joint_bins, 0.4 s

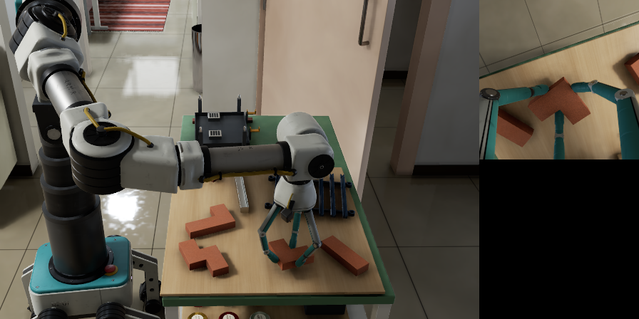R joints 58 72 -57 80 -100 87 61, 522 -496 49, -1 0 -100, -56 83 0, 41, tips 0 -26 198, 25 14 199, -23 14 199. Torso joints 310. Camera 264 -1342 840, 14 83 -53, 99 -16 2

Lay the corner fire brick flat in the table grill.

151 114 133 166 128 164 98 38 128 128 128 128 128 128 128 128 128 128
